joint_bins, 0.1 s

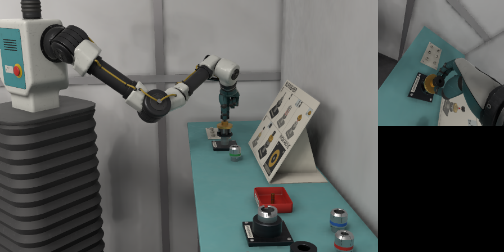R joints 33 36 83 55 -86 -34, 547 -411 130, 0 0 -100, 84 54 0, 27, tips 15 26 124, 24 68 125, 6 68 125, -10 43 56, -22 42 51. Torso joints 430. Base. Camera -884 -1444 578, 73 63 -27, 65 -76 -2

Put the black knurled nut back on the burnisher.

122 127 137 116 134 151 32 128 128 129 128 129 128 128 128 128 128 128 128 128 128 128 128 128 128 128
